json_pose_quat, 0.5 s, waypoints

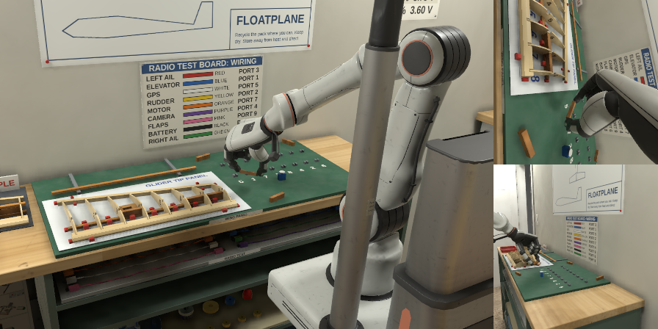R 519 58 73, 35 -37 -86, 73 69 1, 29, tips 21 32 177, 21 103 179, 9 62 97, -14 58 86, -31 57 78. Camera -654 720 669, 80 -45 -40, -47 -88 4
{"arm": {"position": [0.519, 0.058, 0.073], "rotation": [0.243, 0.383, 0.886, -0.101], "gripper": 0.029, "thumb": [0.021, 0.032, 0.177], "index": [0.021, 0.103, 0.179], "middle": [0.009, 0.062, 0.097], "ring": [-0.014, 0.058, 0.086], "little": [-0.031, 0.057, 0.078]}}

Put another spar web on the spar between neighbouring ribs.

{"arm": {"position": [0.522, 0.057, 0.076], "rotation": [0.164, 0.329, 0.928, -0.057], "gripper": 0.014, "thumb": [0.022, 0.036, 0.176], "index": [0.022, 0.097, 0.178], "little": [-0.030, 0.057, 0.078]}}
